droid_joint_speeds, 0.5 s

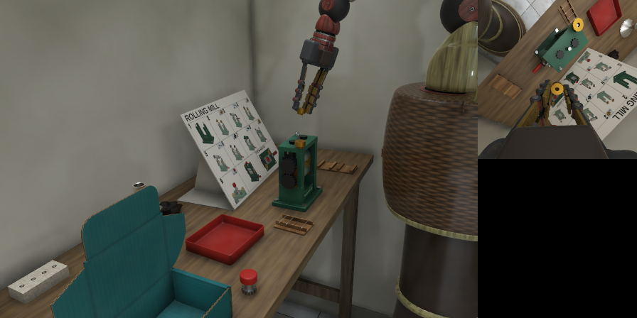R joints -6 -48 88 97 17 29 -148, 424 79 259, 25 16 -95, 61 74 29, 26. Torso joints 389. Camera -4 1128 490, 50 -80 -33, -85 -52 -5

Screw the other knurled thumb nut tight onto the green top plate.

[-0.35, 0.38, -0.11, -0.30, -0.46, 0.40, -0.34, 0.89, 0.000]
